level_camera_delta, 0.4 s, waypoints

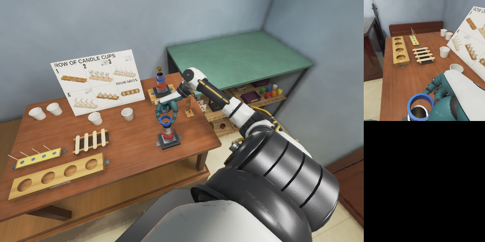R -76 556 444, -14 82 -56, -97 0 25, 32, tips 15 14 124, 15 75 125, 6 45 63, -10 43 56, -22 41 51. Base. Head -45 52. Camera 721, 0 79 62, 100 0 0

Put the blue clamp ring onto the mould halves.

R508507494500493500485t501515498i502486498m500500500r499500500l500500500 B500500500
